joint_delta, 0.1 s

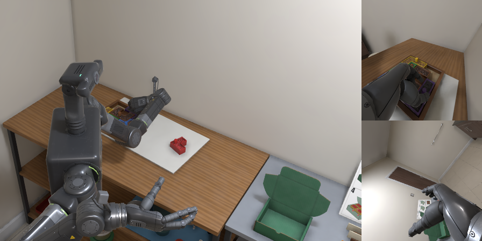R joints 97 130 -51 131 106 -36 115, 268 -431 636, 78 60 16, 62 -76 -20, 96, tips 15 -12 123, 21 106 124, 4 106 125, -13 107 122, -28 104 102. L joints 32 20 49 67 -67 -99 136, 240 715 101, -9 65 -75, 99 12 -1, 20, tips 15 -23 124, 15 -70 125, 7 -44 68, -10 -41 60, -22 -39 55. Torso joints 379. Base. Camera 106 -1195 1474, 16 78 -61, 99 -14 7

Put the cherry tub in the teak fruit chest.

R499500500500499500500500 L494457471574487481466498t500499500i500500500m499501505r500501505l501500502 B500500500
